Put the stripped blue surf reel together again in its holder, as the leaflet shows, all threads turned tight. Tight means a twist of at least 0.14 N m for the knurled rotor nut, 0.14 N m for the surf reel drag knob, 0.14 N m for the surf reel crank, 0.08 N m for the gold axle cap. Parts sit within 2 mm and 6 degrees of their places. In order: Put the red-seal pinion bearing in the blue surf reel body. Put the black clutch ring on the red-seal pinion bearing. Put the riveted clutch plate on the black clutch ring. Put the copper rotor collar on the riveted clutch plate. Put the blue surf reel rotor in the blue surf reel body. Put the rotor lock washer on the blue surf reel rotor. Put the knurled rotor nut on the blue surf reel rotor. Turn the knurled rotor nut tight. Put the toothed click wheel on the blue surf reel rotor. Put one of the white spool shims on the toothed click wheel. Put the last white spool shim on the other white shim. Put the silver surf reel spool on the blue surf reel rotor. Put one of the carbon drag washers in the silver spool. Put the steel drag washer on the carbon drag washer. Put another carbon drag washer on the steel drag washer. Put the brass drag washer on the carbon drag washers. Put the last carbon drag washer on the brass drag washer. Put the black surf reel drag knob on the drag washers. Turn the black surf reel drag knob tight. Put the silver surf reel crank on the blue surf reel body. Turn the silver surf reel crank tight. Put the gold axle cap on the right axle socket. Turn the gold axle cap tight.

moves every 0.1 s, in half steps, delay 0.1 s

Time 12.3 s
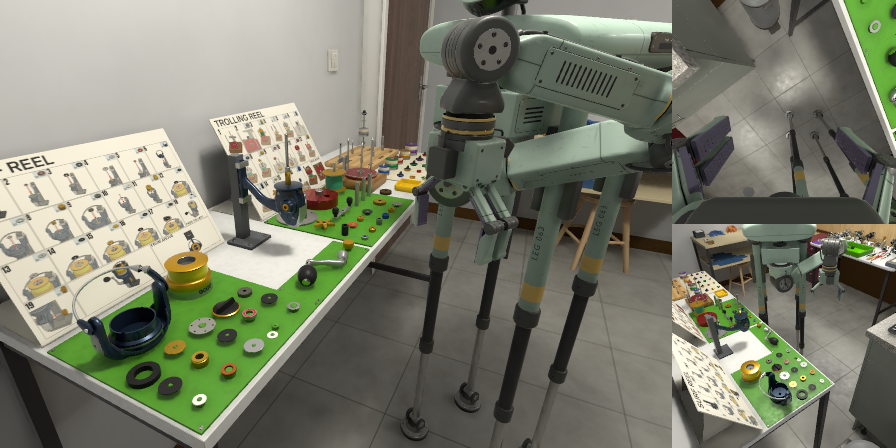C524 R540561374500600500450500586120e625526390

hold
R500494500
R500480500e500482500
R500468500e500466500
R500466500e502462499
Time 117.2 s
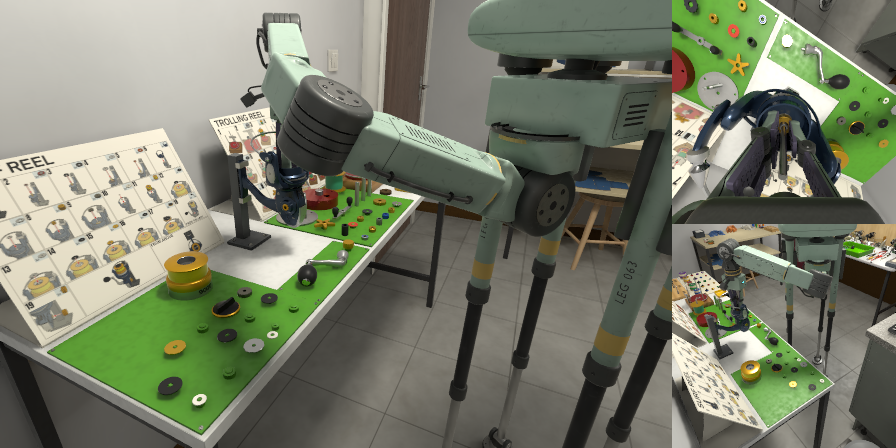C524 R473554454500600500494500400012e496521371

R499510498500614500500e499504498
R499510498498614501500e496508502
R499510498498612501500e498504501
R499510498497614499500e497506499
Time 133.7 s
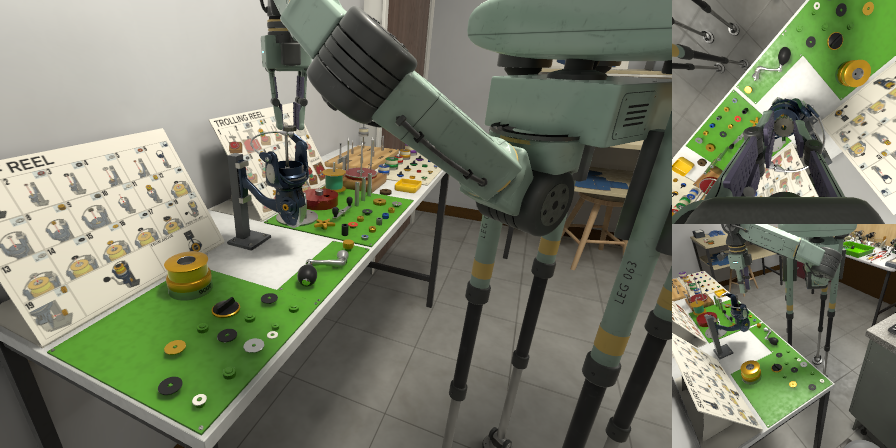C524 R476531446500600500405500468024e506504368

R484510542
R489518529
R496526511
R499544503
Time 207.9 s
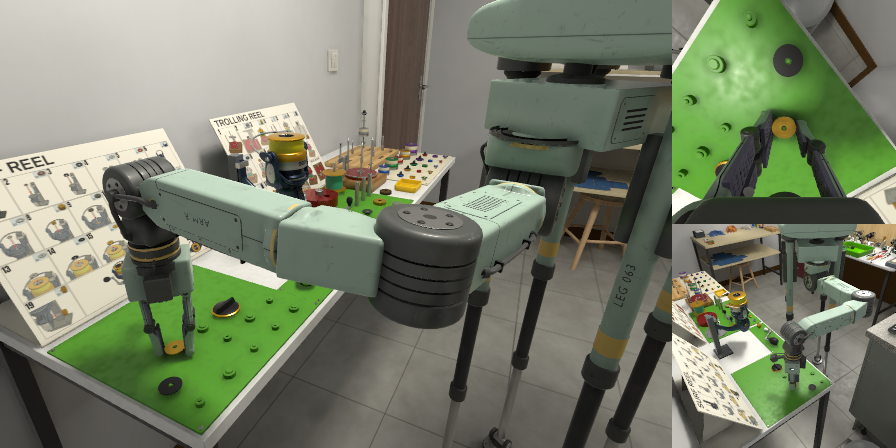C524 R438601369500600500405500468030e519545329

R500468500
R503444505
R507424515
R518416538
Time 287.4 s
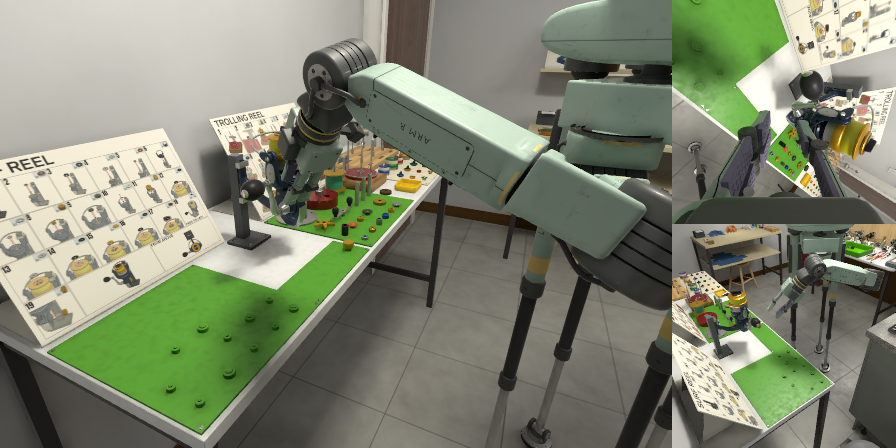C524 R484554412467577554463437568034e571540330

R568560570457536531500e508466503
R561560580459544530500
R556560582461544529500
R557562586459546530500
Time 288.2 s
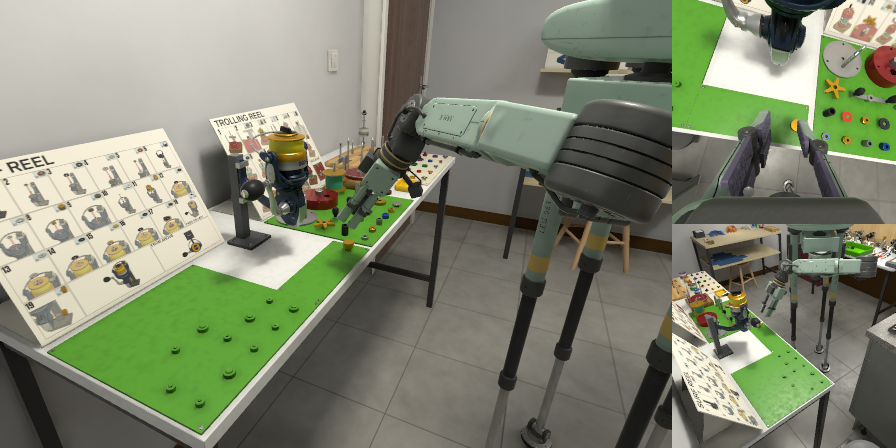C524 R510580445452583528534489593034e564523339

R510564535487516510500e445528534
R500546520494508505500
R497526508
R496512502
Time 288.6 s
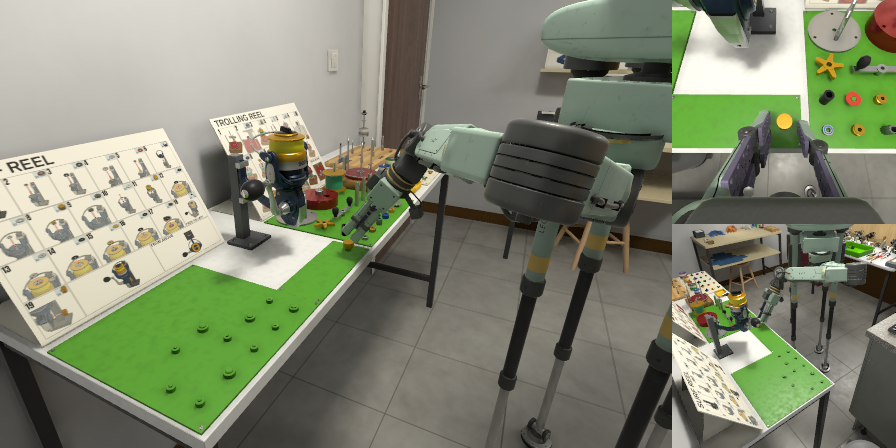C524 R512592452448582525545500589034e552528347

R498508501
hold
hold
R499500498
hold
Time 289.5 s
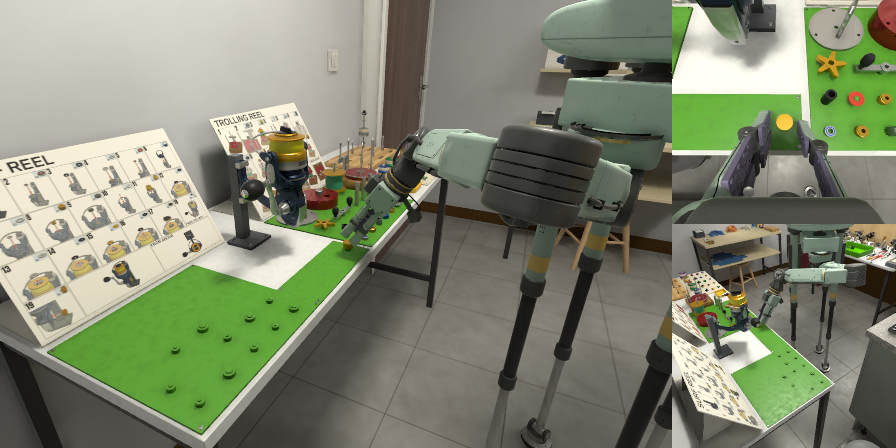C524 R511594452448582526545500590034e551529347

R484526508
R486524509
R492516506
R496508502
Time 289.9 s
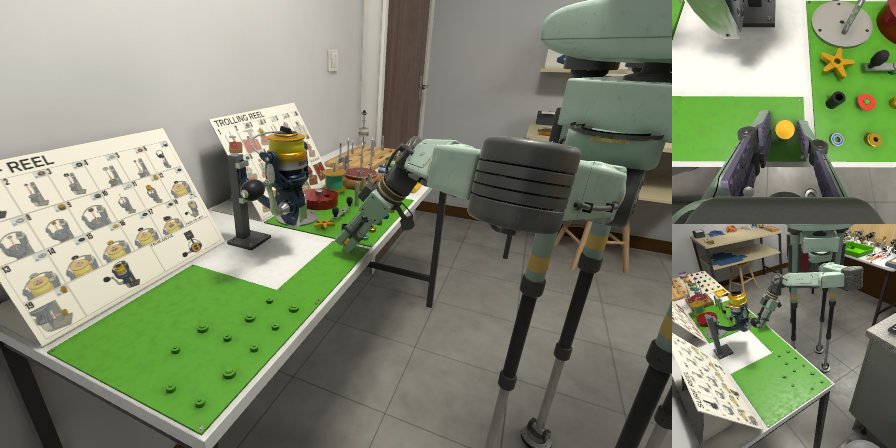C524 R508599454449582526545500590034e548532349

hold
hold
R500500500500500500484
hold
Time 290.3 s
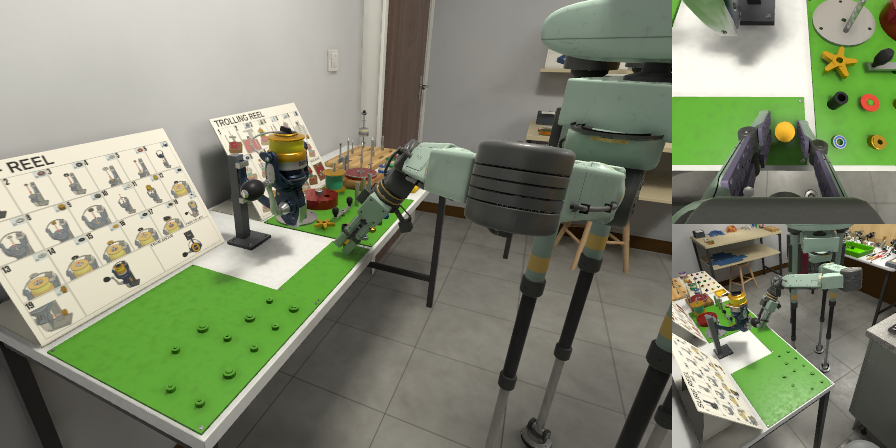C524 R507600454449582526544500590034e548533350

hold
hold
hold
hold
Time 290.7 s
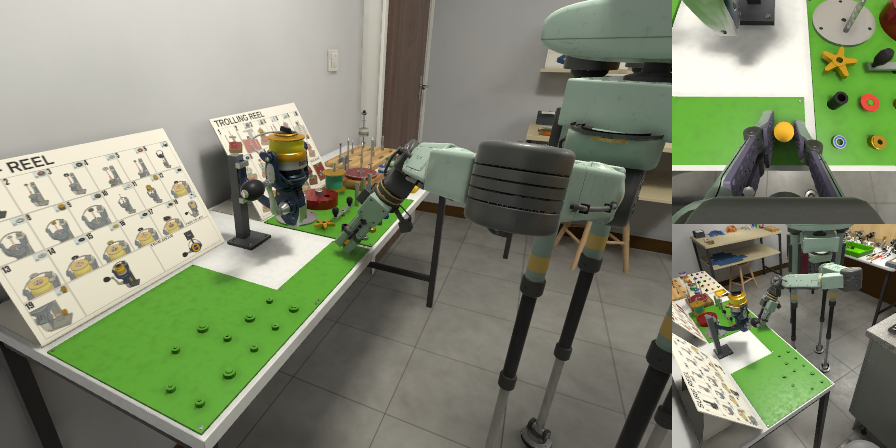C524 R507600454449582526544500590025e548533350

R500500500500500500493
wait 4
R500486500
R500468500
R498450501496500502500
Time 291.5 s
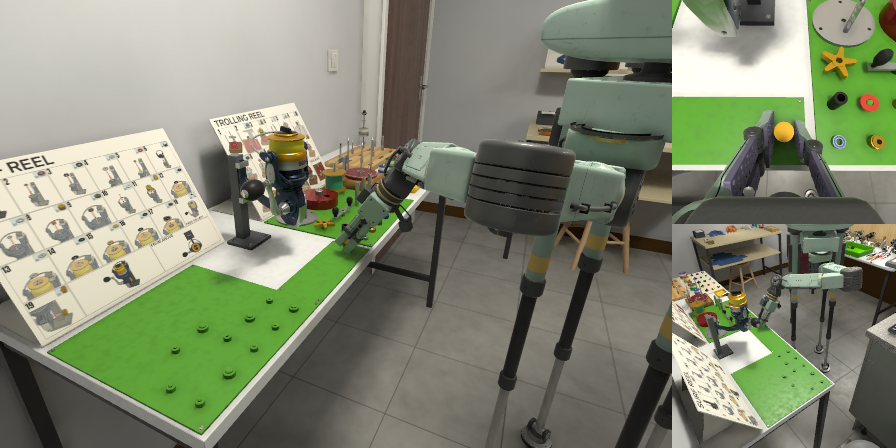C524 R507599454449582526544500590025e548532350

R497440503493500503500e503464512
R493452508479502507500e479476536
R488470512462506513500e451490565
R482482517447506518500e433484599
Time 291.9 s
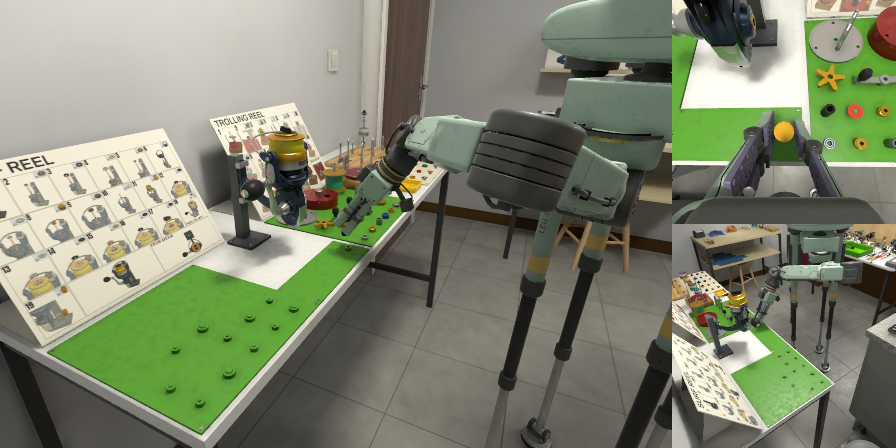C524 R507588454446582520545508589025e547526353

R479486521438506522500e429480623
R480486523436506523500e445466633
R480486523434508524500e465450639
R479484521434508524500e481452639
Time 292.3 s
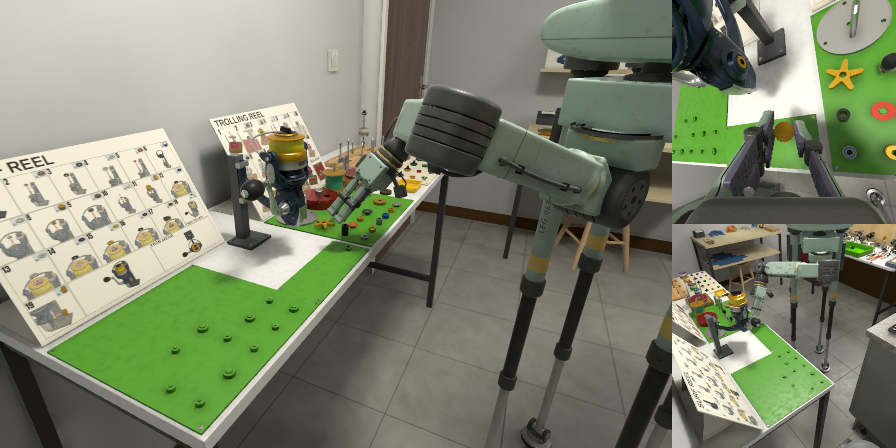C524 R503585459435575489545550574025e534522377

R478482523433508527500e487464638
R480484523434508524500e493480629
R479482525434508524500e500490623
R480482523436508523500
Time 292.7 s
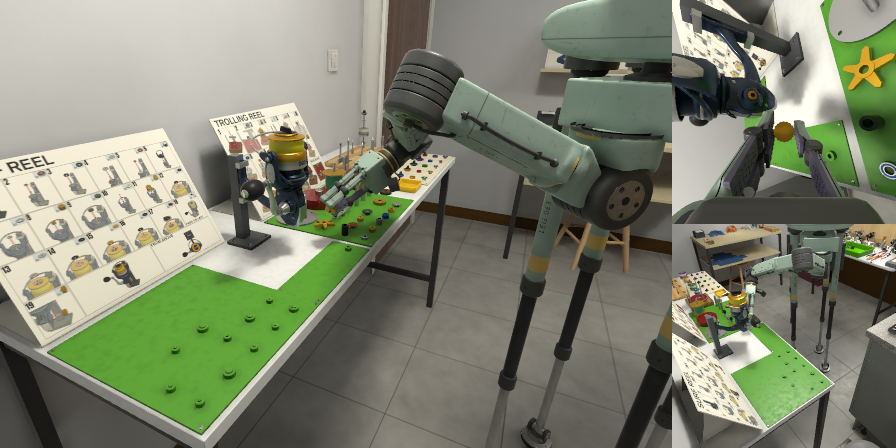C524 R498581463422549462536586537025e531514406

R477486522441508521500e516492601
R463488519455506517500e517492574
R452490516472504511500
R457498507486502504500
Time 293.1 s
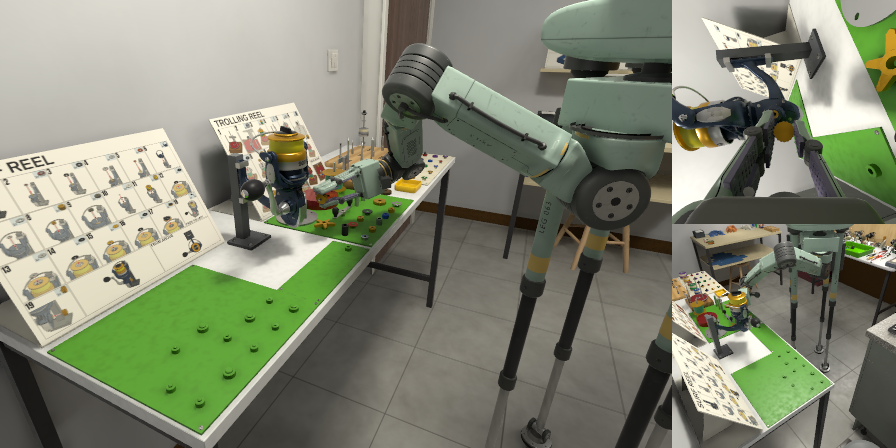C524 R492578468414518451522597496025e534512427

R470502503496502502500
R481502502
R489500501
hold
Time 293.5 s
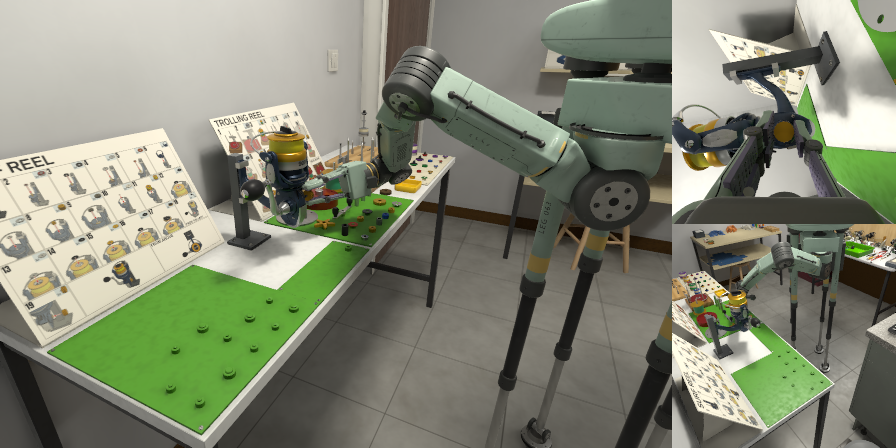C524 R485577470414512451520598490025e534513429

hold
hold
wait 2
R495502494
R491502486
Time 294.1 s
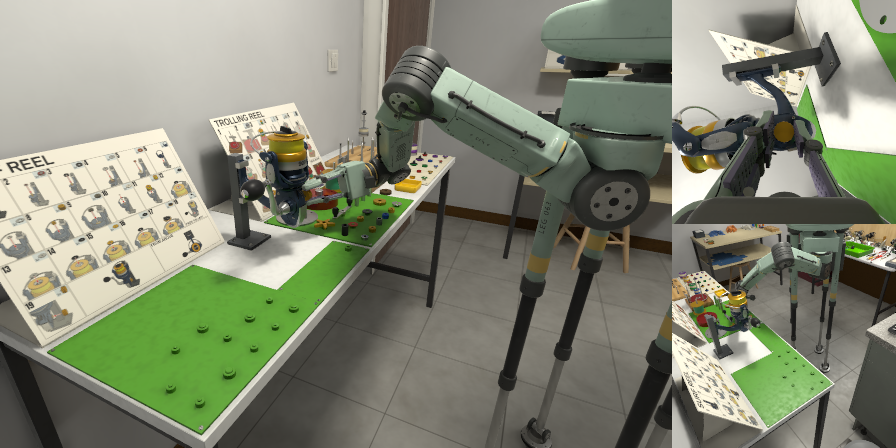C524 R484577469413513452520598490025e534513429

R491500484
R491500484
R491500486
R495498489
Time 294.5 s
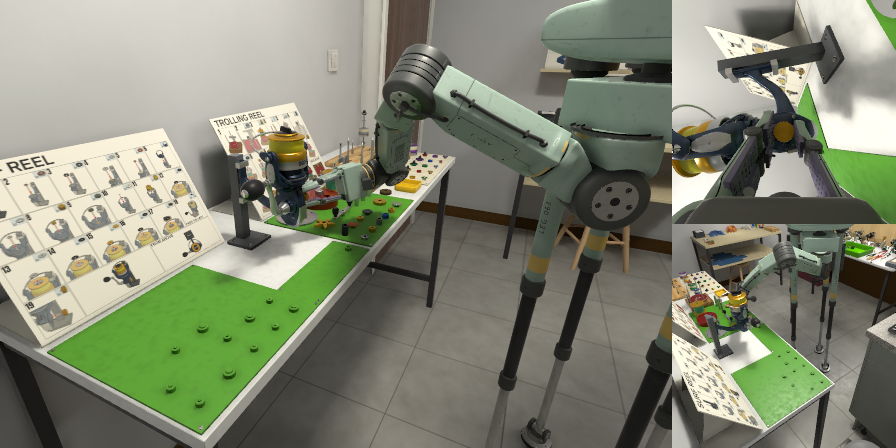C524 R482578466413513451520597490025e534513426

R495498489
R494498487
hold
hold
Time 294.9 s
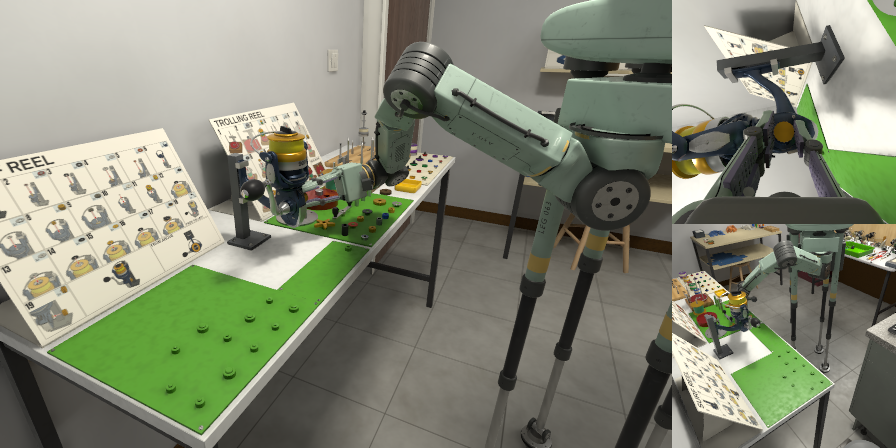C524 R482578466413513453520597490025e534512425

R497498493
R498498496
hold
R500498496
R501498493
R502498495
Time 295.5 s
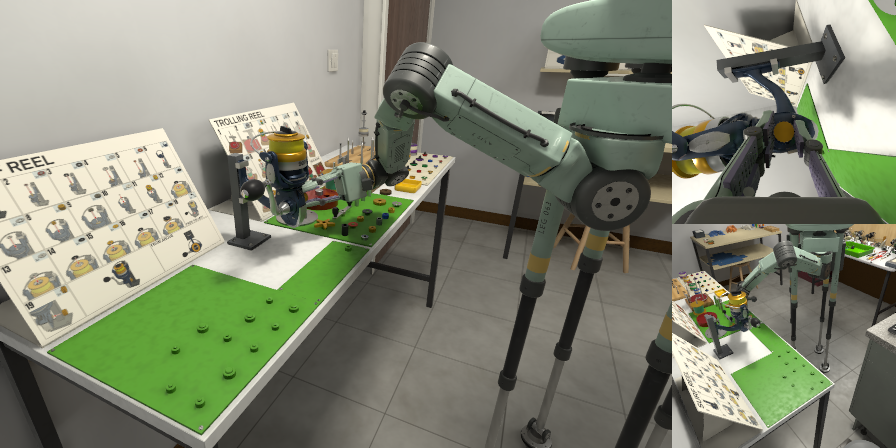C524 R482578466413513452520597490025e534512425

hold
R502500499
hold
R502500499
hold
R501500497
R498500496
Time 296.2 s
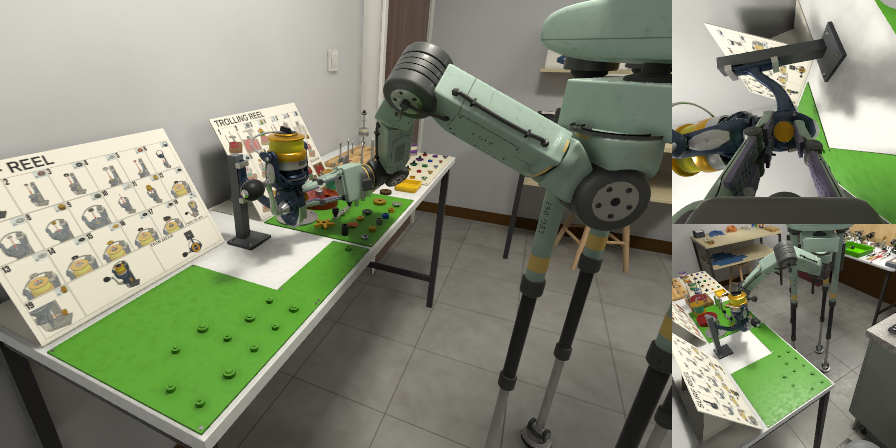C524 R482577465413513452520598490025e534512425

R497500495
R497502495
hold
R497502495
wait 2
R497502495497500493500e496502486
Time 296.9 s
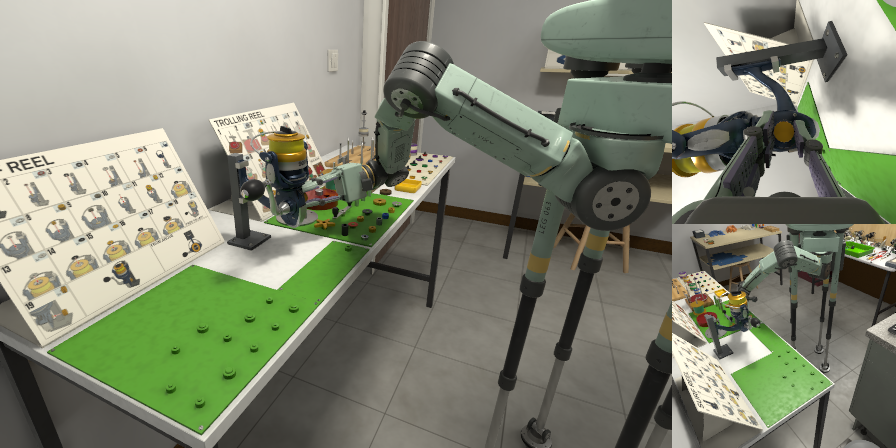C524 R482577465413513452520598490025e534512425

R497502495493500485500e494504478
R497500495490500478500e495504474
R497500495487500473500
R498500496488500475500
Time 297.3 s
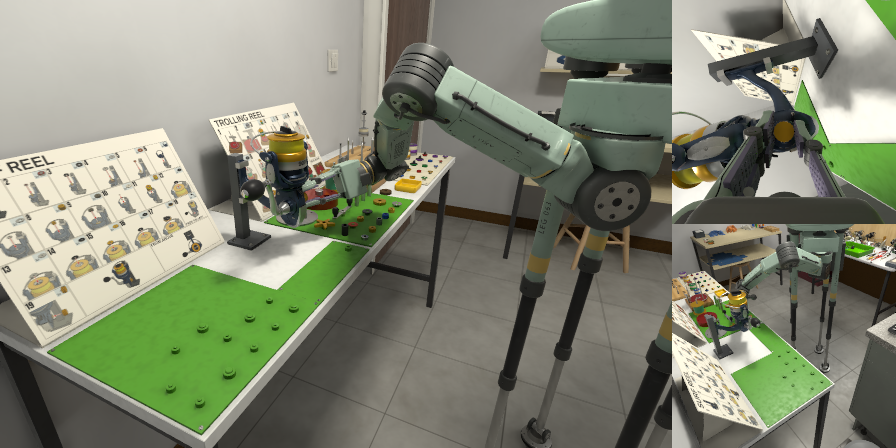C524 R482577465415520451531594485025e533512422

R498502496491498480500
R500502500
R501502502
R502502504499500498500
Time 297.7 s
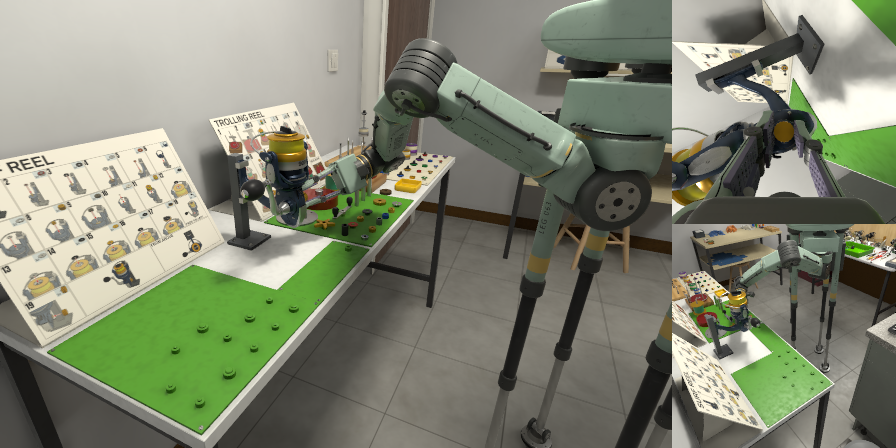C524 R482577465418527450541589480025e534511420

hold
hold
R500502500
R500502500500500500510
R500502500500500500505
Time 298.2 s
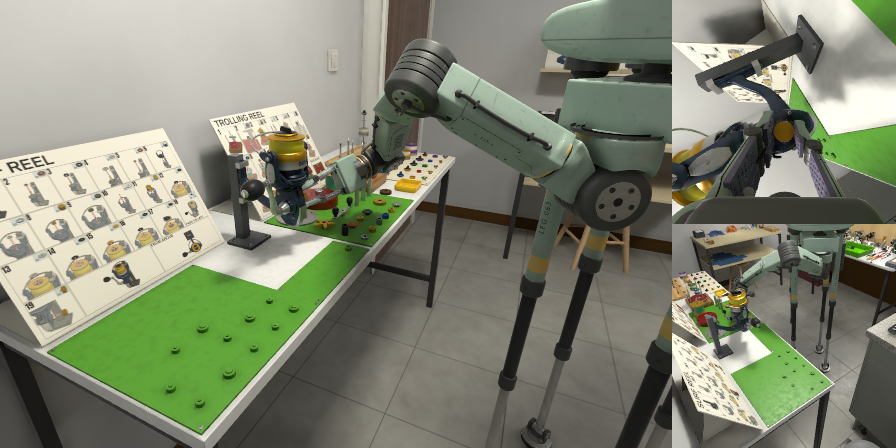C524 R482577465418527449542588479025e534511420

hold
hold
hold
R498506505503500505500
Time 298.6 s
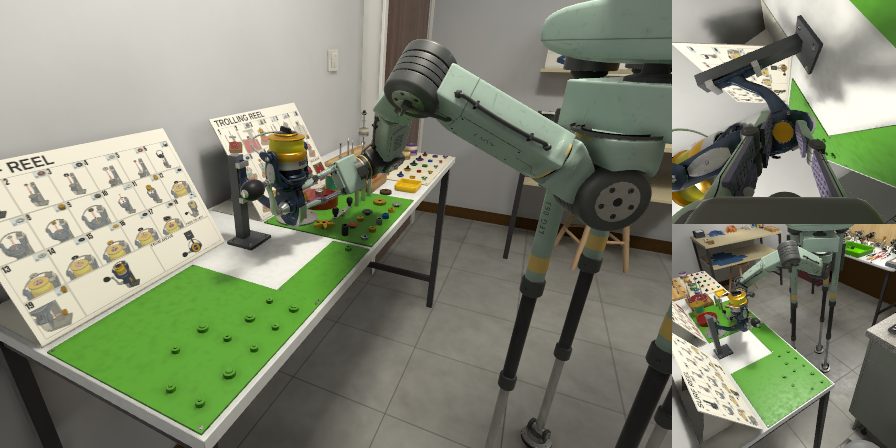C524 R482577465418527449542588479030e534511420

R494512511504500509500
R488514512503500507500
R485512511
R490500502
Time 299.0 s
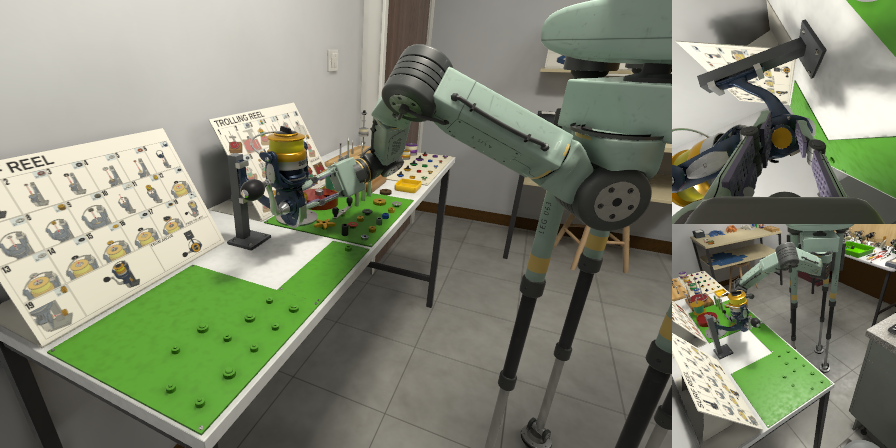C524 R481579466417524450537591481030e533513423

R500486491
R509480485
R517484485
R521486488
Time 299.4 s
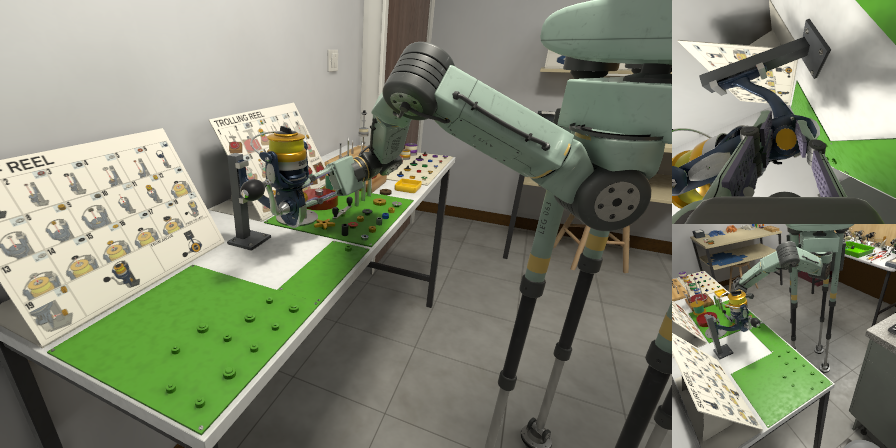C524 R480577465417524450538591481030e534512421

R519488489
R509502500
R499516512
R490522516
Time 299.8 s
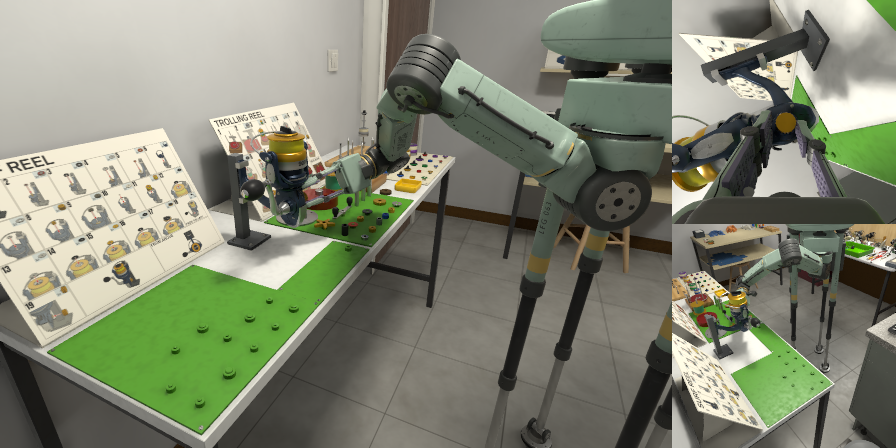C524 R484576464417524450538591482030e534510420

R484518512
R482516513
R481514511
R490500502
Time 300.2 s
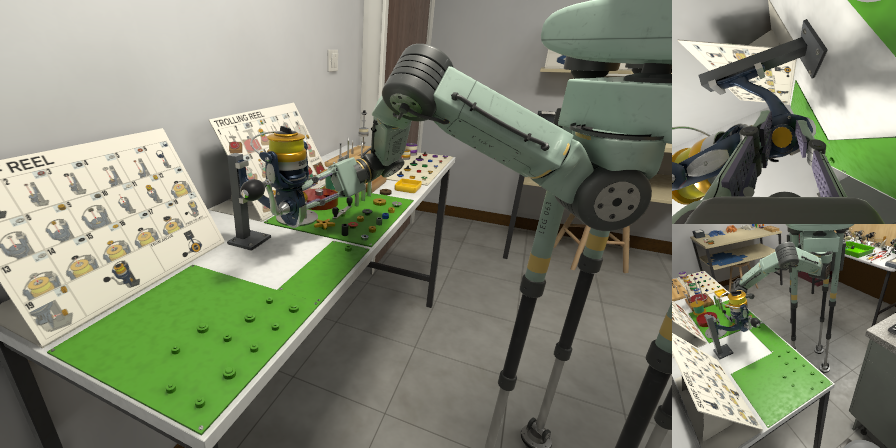C524 R481579466417523450537591481030e533513423

R500486491e501490484
R510480484e503486479
R517486484
R520486486
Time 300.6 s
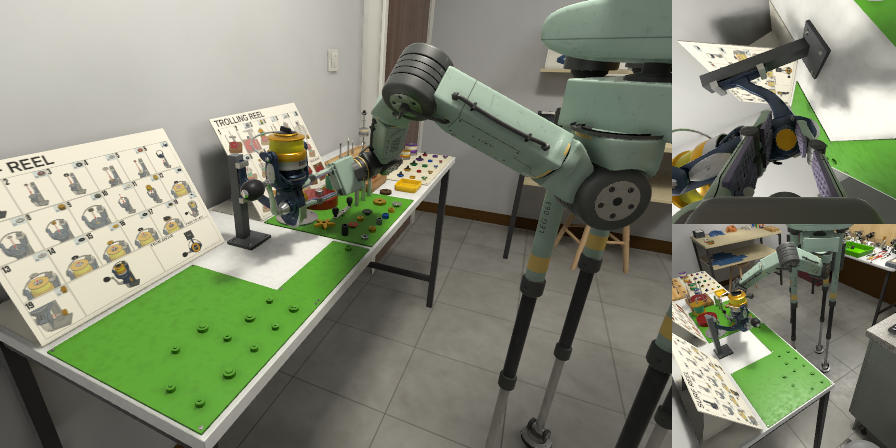C524 R481577465417524450538591481030e533512421

R519488489
R510502502
R499516512
R490522516
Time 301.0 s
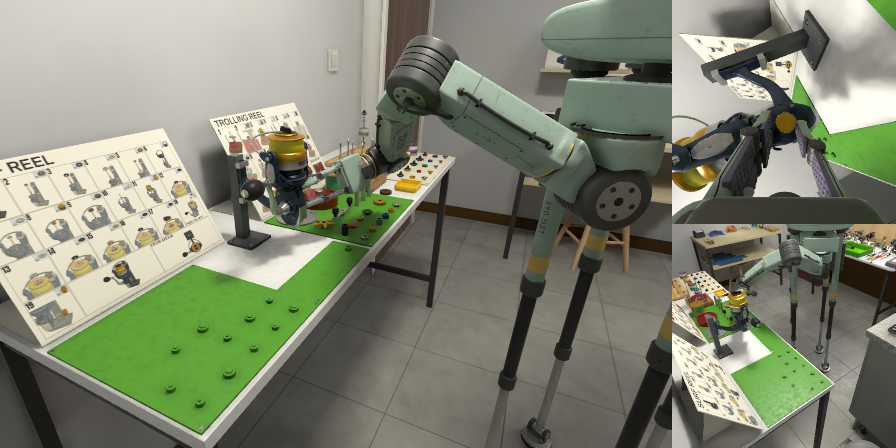C524 R484576464417524450538591481030e534510419

R484516512
R482516513
R481514511
R489500501
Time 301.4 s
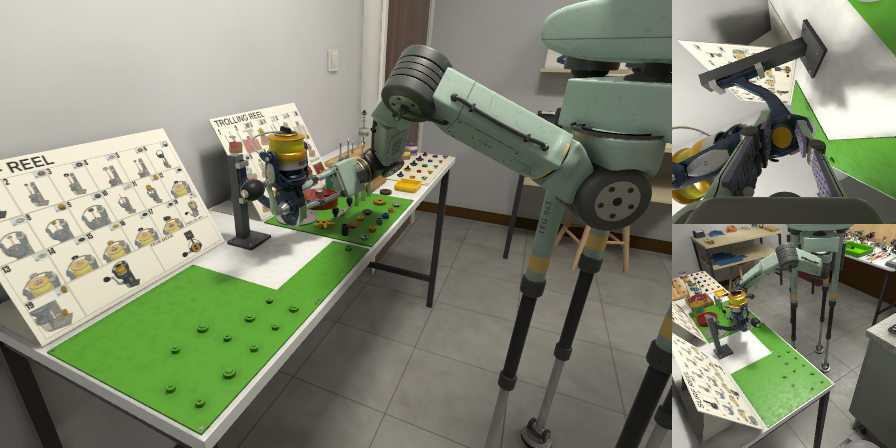C524 R481579466417523450537591481030e533513423

R500486491
R510480484
R517486485
R518486487
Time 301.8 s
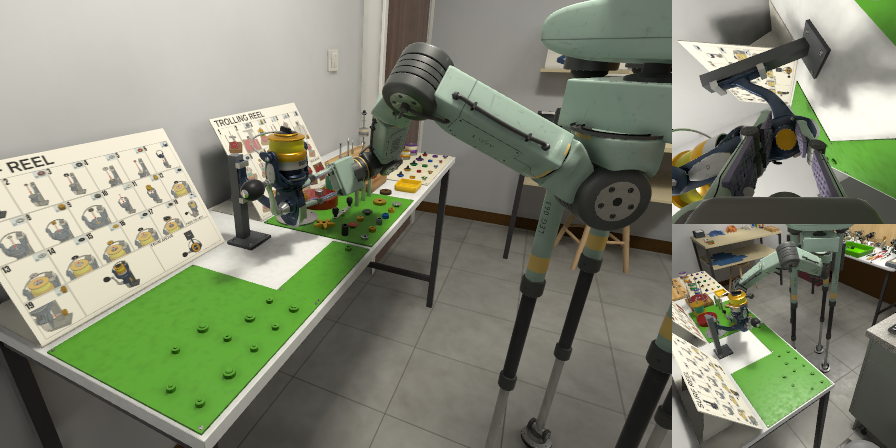C524 R481577465417524450538591481030e533512421

R517488490
R511502499
R501516511
R490522516
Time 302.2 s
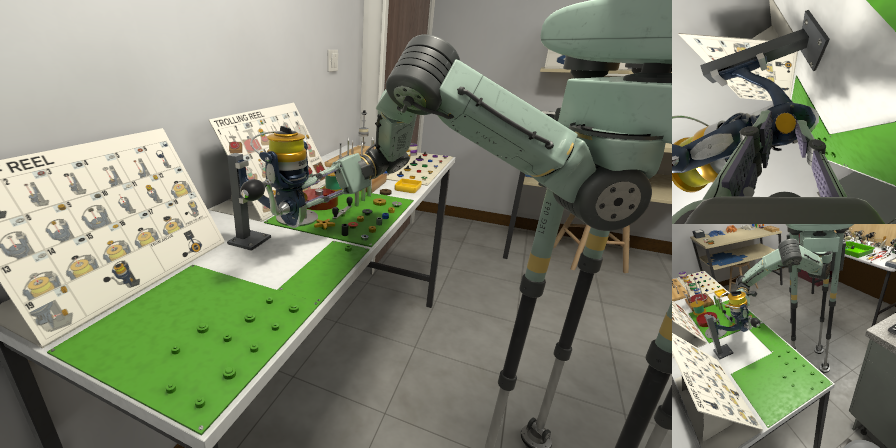C524 R484576463417524450538591482030e534510420

R483518515
R482516513
R483514510
R489500501
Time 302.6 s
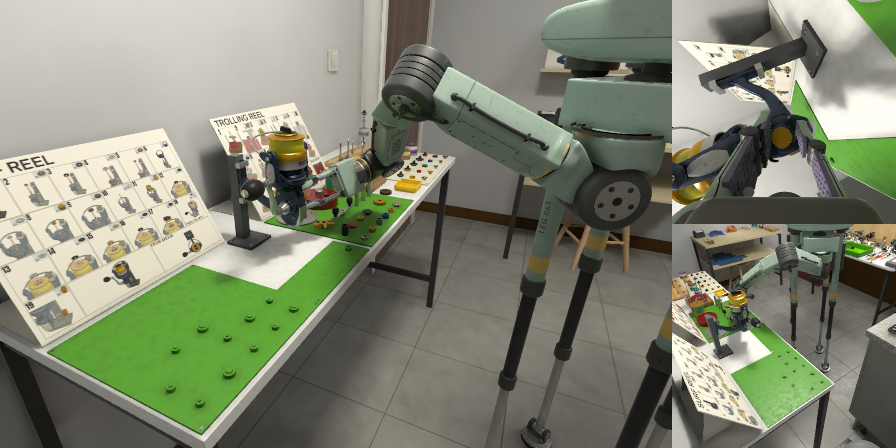C524 R481579466417523450537591481030e533513423

R500486491
R509482487
R516486486
R520486486
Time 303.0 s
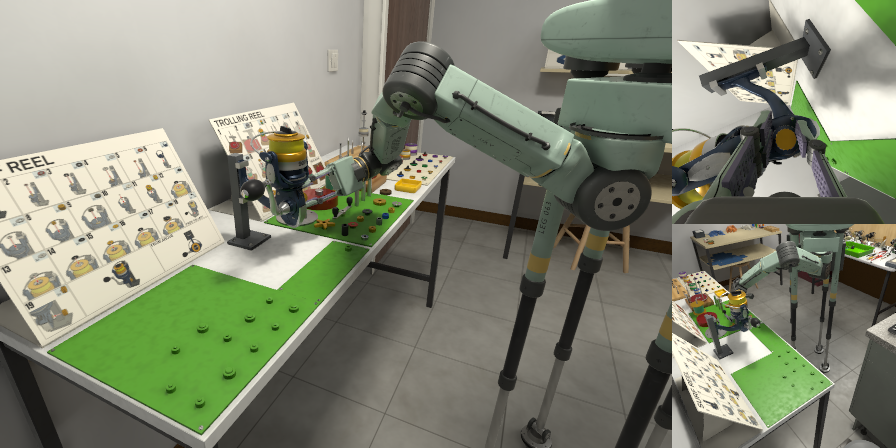C524 R480577465417524450538591481030e534511421

R519488489
R511502499
R501516511
R490522516
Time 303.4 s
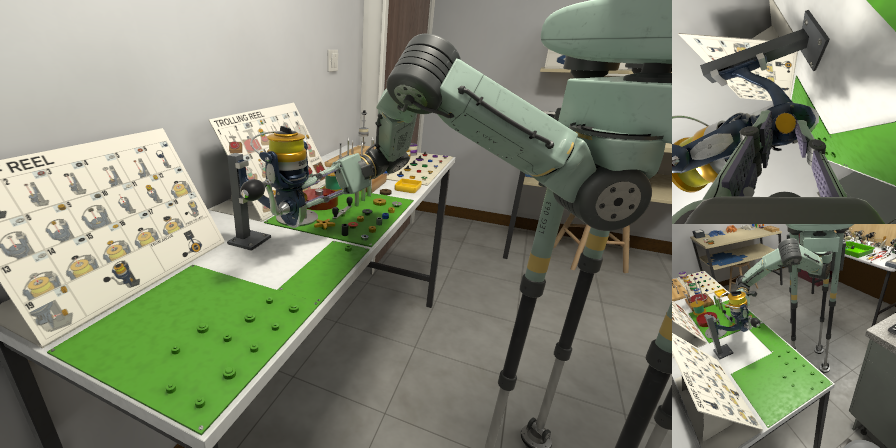C524 R484576463417524450538591482030e534509420

R483518515
R481516516
R484514512
R492500502e497506493
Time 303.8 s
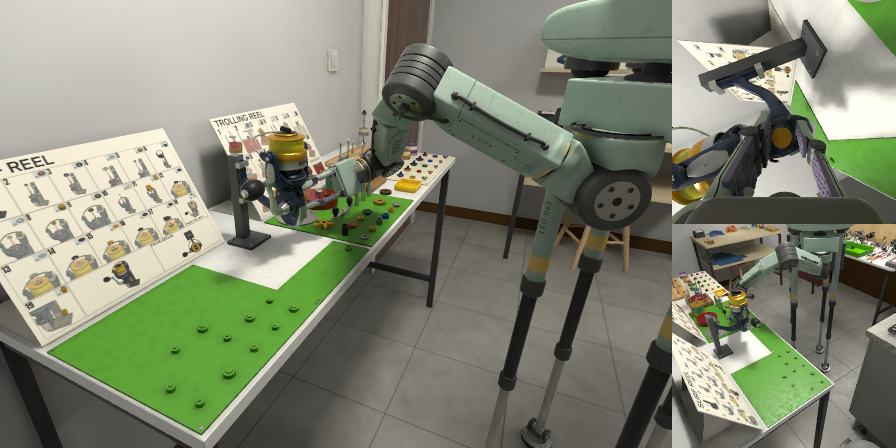C524 R481579466417523450537591481030e533513423

R500486491
R509482485
R516486486
R520486486
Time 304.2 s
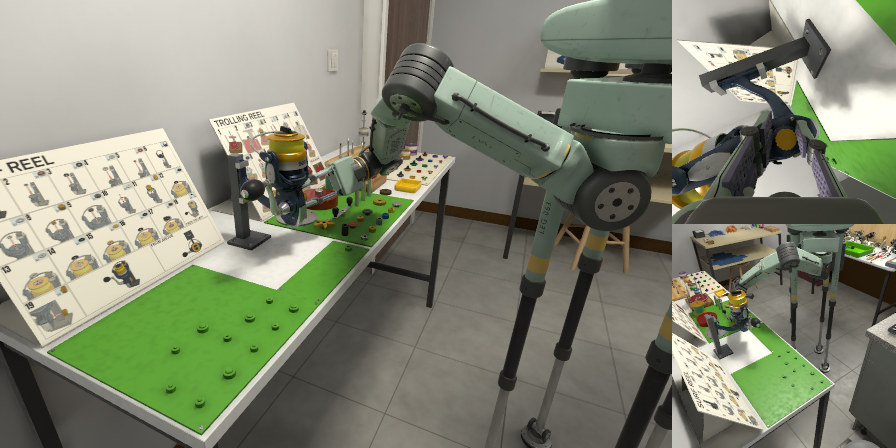C524 R480577465417524450538591481030e533512421

R519488489
R510502502
R499518512
R490522516
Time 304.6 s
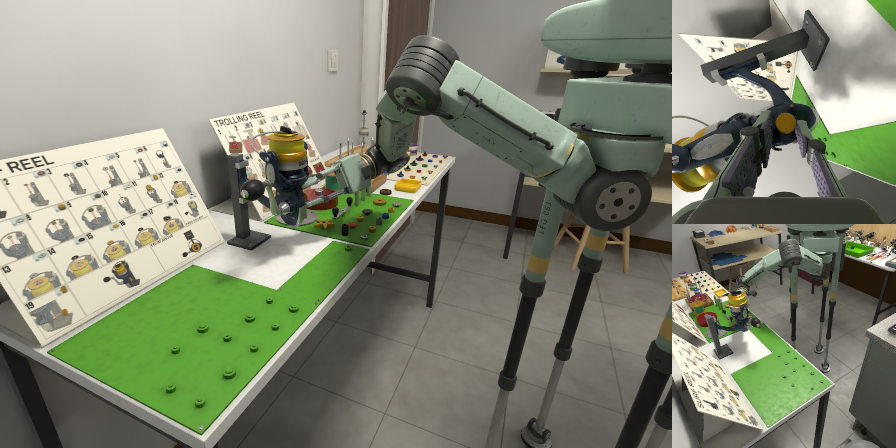C524 R484576464417524450538591481030e534510419

R484516514
R482516513
R483514510
R489500501
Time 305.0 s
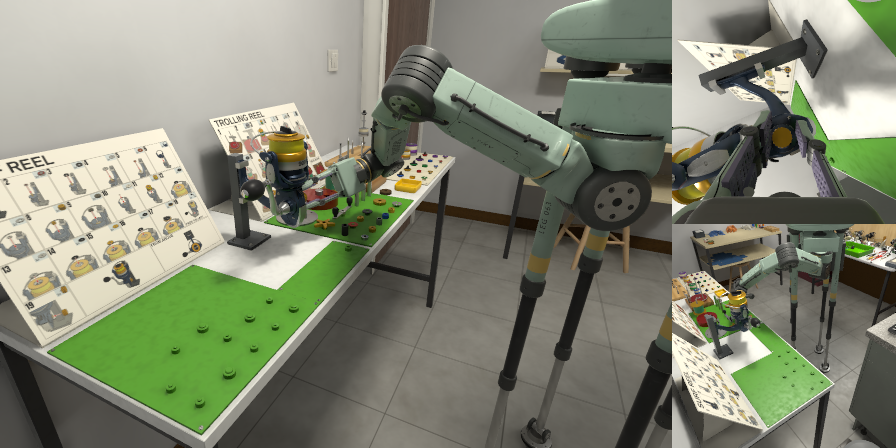C524 R481579466417523450537591481030e533513423

R500486491
R509482487
R517486485
R520486486
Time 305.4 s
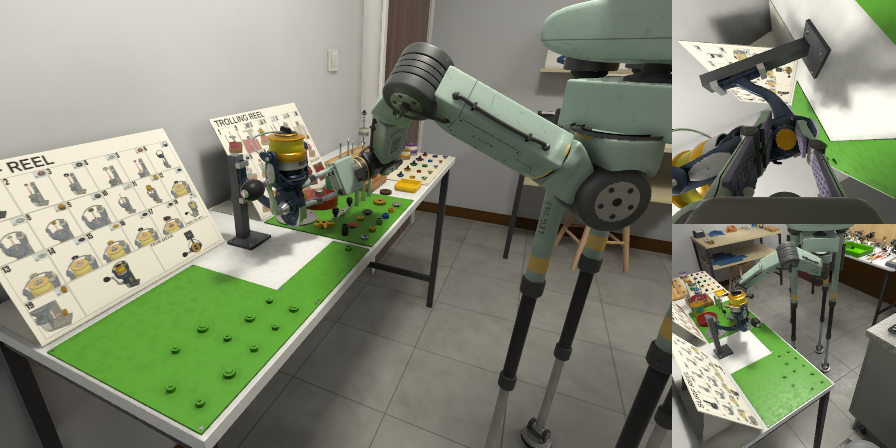C524 R480577465417524450538591481030e533512421

R519488489
R511504499
R501516511
R496518511
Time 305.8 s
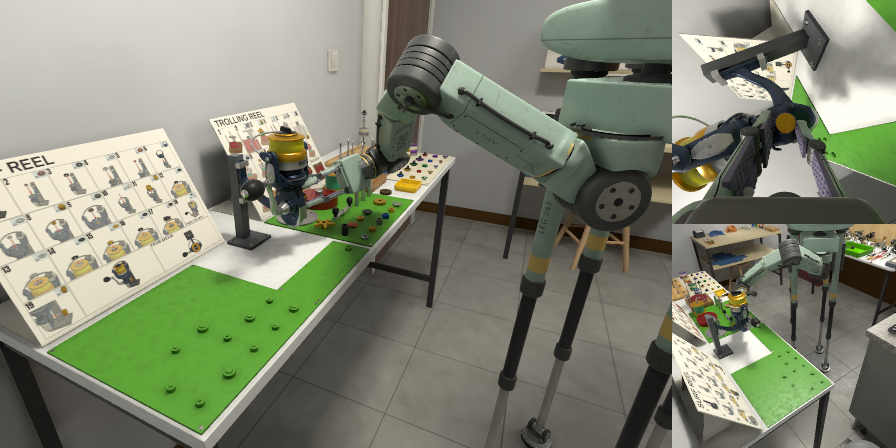C524 R484576463417524450537591481030e534510420

R499508503
hold
hold
R494510507
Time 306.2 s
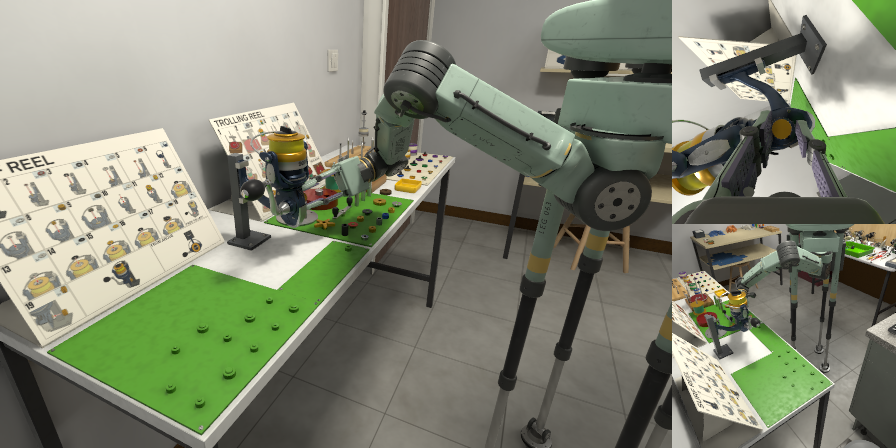C524 R483577465417523450537591481031e534511421

R486516513
R482520513
R483516510
R492502502
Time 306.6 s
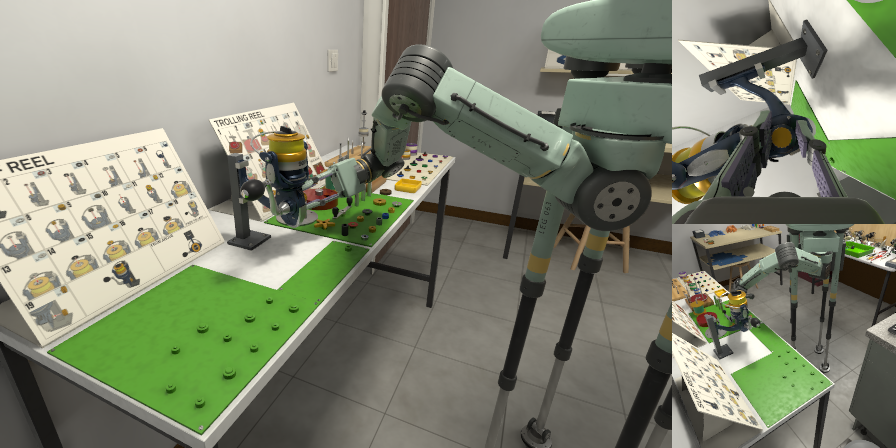C524 R481579466417523450537591481031e533513423

R501488493
R509484485
R516486486
R521488488
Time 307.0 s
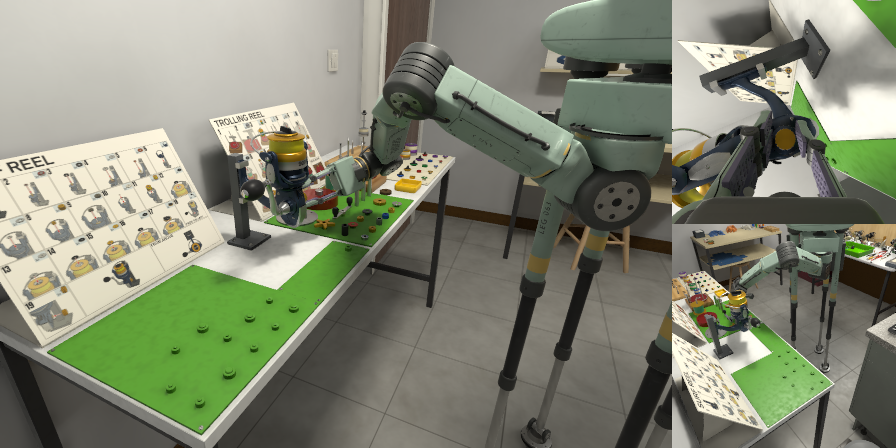C524 R481577465417524450538591481030e534512421

R520492491
R511504499
R499520512
R487522515
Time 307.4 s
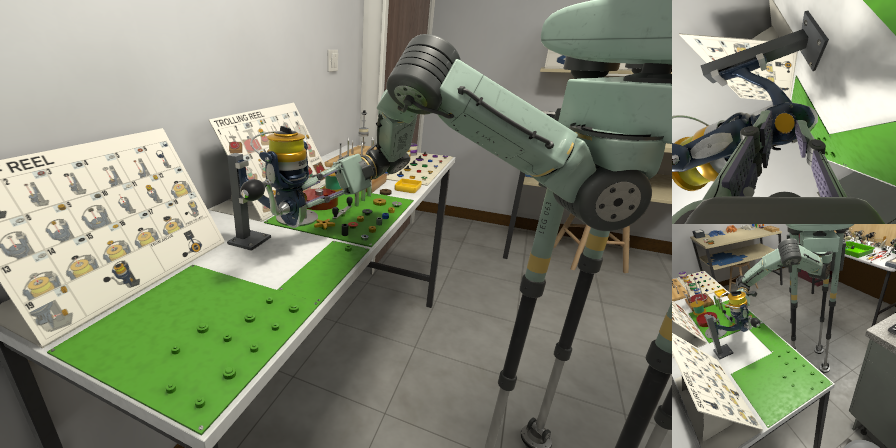C524 R484576464417524450538591481030e534510420

R484518514
R483518515
R484518512
R493504503
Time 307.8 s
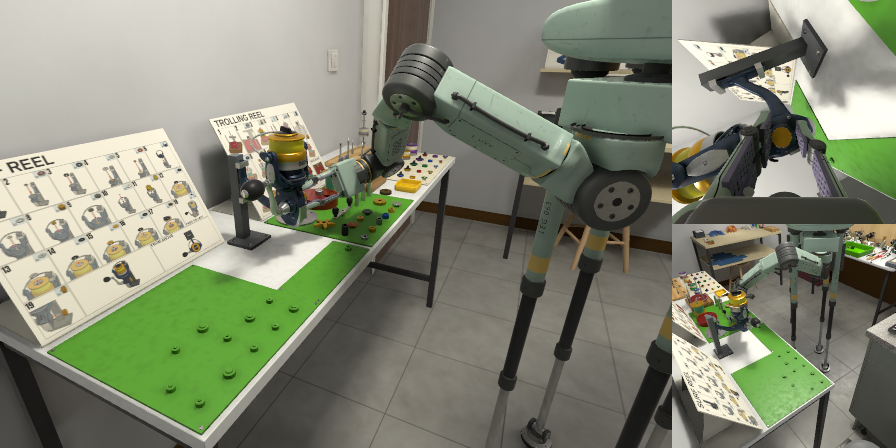C524 R481579466417523450537591481031e533513423

R501488493e501492484
R511482486
R517484485
R519488489
